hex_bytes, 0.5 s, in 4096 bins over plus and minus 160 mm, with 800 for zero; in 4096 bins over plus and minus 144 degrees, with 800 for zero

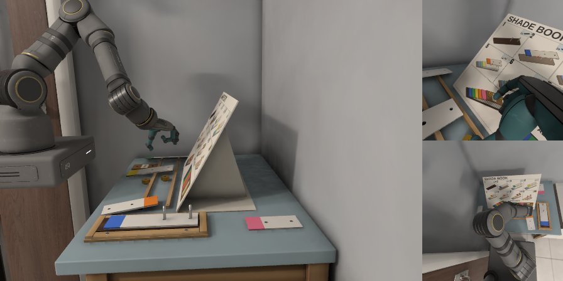R -151 204 936, -11 90 43, 89 -11 44, 43, tips 12 1 100, 13 77 101, 5 37 62. Base. Camera 1101, -1 20 98, 100 3 0

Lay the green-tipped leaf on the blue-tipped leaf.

C02A28AAD8B27C671976F800800800800800800800800800800800800
